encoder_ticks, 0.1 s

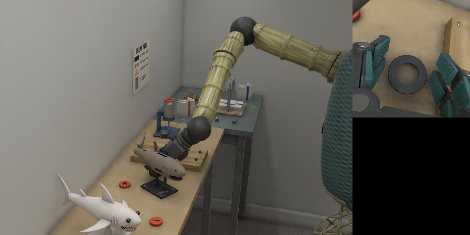R joints 107 9 53 108 44 60 113, 763 134 37, 69 10 -71, 16 -99 1, 70. Torso joints 654. Camera 117 1463 808, 36 -86 -37, -92 -40 3
3261,2153,2650,3277,2546,2727,3333,70,654

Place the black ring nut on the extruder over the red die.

3261,2153,2651,3277,2547,2728,3334,45,654
